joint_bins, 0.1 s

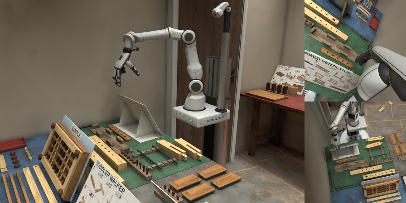R joints 36 4 94 -18 81 -55, 472 -276 1156, -39 -2 -92, 92 -11 -38, 136, tips 21 -16 175, 33 148 177, 9 149 178, -14 57 94, -30 55 85. Torso joints 523. Base. Camera 1427 1541 1595, -52 -81 -29, -84 54 0

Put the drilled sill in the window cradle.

128 128 128 128 128 128 255 128 128 128 128 128 128 128 128 128 128 128 128 128 128 128 128 142 120 128
